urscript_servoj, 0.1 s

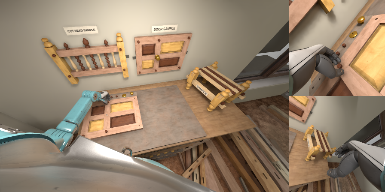R joints 120 87 -113 117 61 -56 45, 470 -426 417, 21 -2 -98, 97 -10 21, 58, tips 15 11 125, 21 84 126, 5 84 126. L joints 5 29 7 78 26 -50 4, 446 474 57, 0 0 -100, -96 -26 0, 25, tips 15 -27 124, 24 -66 125, 6 -67 125. Torso joints 510. Base. Head 19 50. Camera 93 25 703, 61 21 -77, 33 -95 0
servoj([2.0931, 1.5120, -1.9711, 2.0413, 1.0730, -0.9787, 0.7871]) # right
rq_move(100) # right
set_thumb([0.015, 0.011, 0.125]) # right
set_index([0.021, 0.084, 0.126]) # right
set_middle([0.005, 0.084, 0.126]) # right
servoj([0.0861, 0.5093, 0.1284, 1.3692, 0.4529, -0.8771, 0.0761]) # left
rq_move(189) # left
set_thumb([0.015, -0.027, 0.124]) # left
set_index([0.024, -0.066, 0.125]) # left
set_middle([0.006, -0.067, 0.125]) # left
set_torso([0.510])
set_base([0.000, 0.000, 0.0000])
set_head([0.3329, 0.8738])

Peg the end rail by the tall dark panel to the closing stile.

set_thumb([0.016, 0.011, 0.125]) # right
servoj([0.0896, 0.5104, 0.1278, 1.3681, 0.4535, -0.8792, 0.0758]) # left
rq_move(186) # left
set_index([0.024, -0.067, 0.125]) # left
set_head([0.3317, 0.8739])
